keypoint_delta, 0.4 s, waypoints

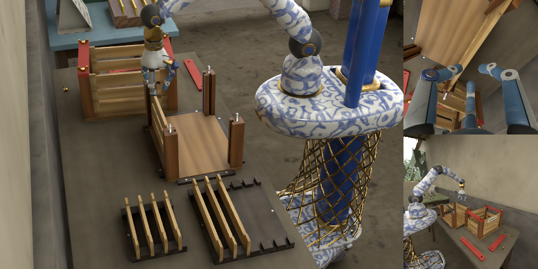R -148 913 1495, 0 100 0, -95 0 -31, 36, tips 0 -26 147, 22 13 146, -23 13 147. Base. Camera 1953, 0 59 80, 100 0 0

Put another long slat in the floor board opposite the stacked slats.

R500500500i500500500m500500500 B500519500
